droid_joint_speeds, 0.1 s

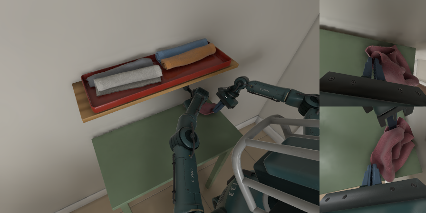R joints 93 56 -100 83 -63 66 -72, 533 -263 30, 10 47 -88, 99 0 11, 2. L joints 95 -23 -117 31 100 -61 54, 616 -146 27, 41 -9 -91, -6 -100 8, 7. Torso joints 249. Base. Camera 53 316 836, 60 -29 -75, -44 -90 -1

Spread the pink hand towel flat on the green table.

[0.08, 0.04, -0.03, 0.13, -0.10, 0.02, 0.12, 0.97, 0.12, 0.16, 0.04, 0.30, 0.00, 0.04, 0.10, 0.96, 0.000, 0.000, 0.000, 0.00]
